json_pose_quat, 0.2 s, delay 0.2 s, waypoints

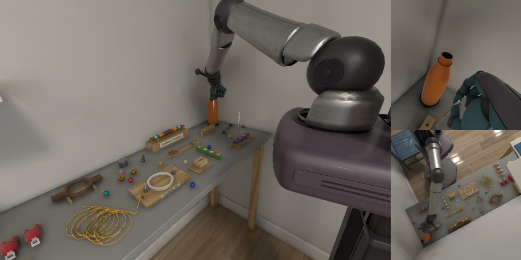R 562 -540 198, 24 -11 -97, -13 -99 8, 0, tips 18 36 106, 19 52 108, 7 45 62, -10 42 56, -22 42 51. Base. Camera 132 458 468, 46 -80 -39, -88 -48 -5
{"arm": {"position": [0.562, -0.540, 0.198], "rotation": [0.050, 0.990, -0.057, 0.122], "gripper": 0.000, "thumb": [0.018, 0.036, 0.106], "index": [0.019, 0.052, 0.108], "middle": [0.007, 0.045, 0.062], "ring": [-0.010, 0.042, 0.056], "little": [-0.022, 0.042, 0.051]}, "base": [0.000, 0.000, 0.000]}

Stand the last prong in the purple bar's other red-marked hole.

{"arm": {"position": [0.501, -0.527, 0.201], "rotation": [0.051, 0.990, -0.058, 0.117], "thumb": [0.018, 0.042, 0.104], "index": [0.020, 0.048, 0.105], "ring": [-0.011, 0.042, 0.056], "little": [-0.021, 0.041, 0.052]}, "base": [0.000, 0.001, 0.000]}
